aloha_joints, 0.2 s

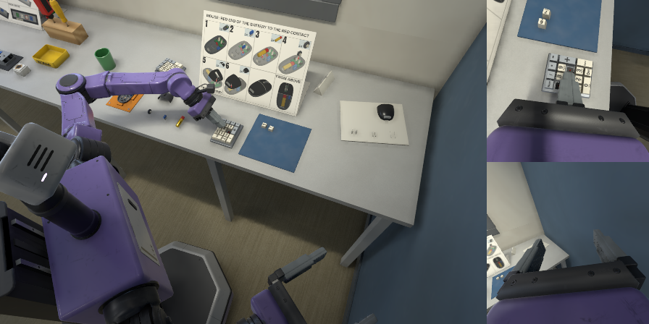R joints 0 77 -118 136 48 87 6, 411 -365 442, 100 3 -7, 3 -100 6, 94. L joints 125 92 52 120 91 60 -47, 484 299 49, 41 -51 -75, -78 -62 0, 0. Torso joints 612. Camera 281 -379 915, 19 49 -85, 88 -47 -6
[2.188, 1.613, 0.902, 2.094, 1.586, 1.045, -0.816, 0.00, 0.003, 1.343, -2.060, 2.368, 0.833, 1.520, 0.107, 1.00, 0.612]

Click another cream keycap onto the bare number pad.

[2.211, 1.551, 0.923, 2.135, 1.403, 0.998, -0.412, 0.30, 0.003, 1.343, -2.061, 2.368, 0.832, 1.520, 0.107, 1.00, 0.613]
